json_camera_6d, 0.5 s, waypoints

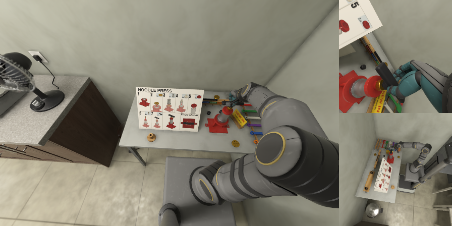R 351 -57 630, 26 55 79, 3 -83 56, 19, tips 11 24 104, 18 56 105, 4 57 105. Base. Head 3 54. Camera 737, 0 -59 -81
{"arm": {"position": [0.351, -0.057, 0.630], "rotation": [-0.966, 0.118, 0.229, 0.033, -0.826, 0.563], "gripper": 0.019, "thumb": [0.011, 0.024, 0.104], "index": [0.018, 0.056, 0.105], "middle": [0.004, 0.057, 0.105]}, "base": [0.000, 0.000, 0.000], "head": [0.051, 0.944]}

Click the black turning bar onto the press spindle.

{"arm": {"position": [0.351, -0.052, 0.637], "rotation": [-0.964, 0.084, 0.254, 0.076, -0.824, 0.561], "gripper": 0.004, "thumb": [0.018, 0.065, 0.081], "index": [0.017, 0.030, 0.092], "middle": [0.004, 0.040, 0.098]}, "base": [0.000, 0.000, 0.000], "head": [0.049, 0.942]}
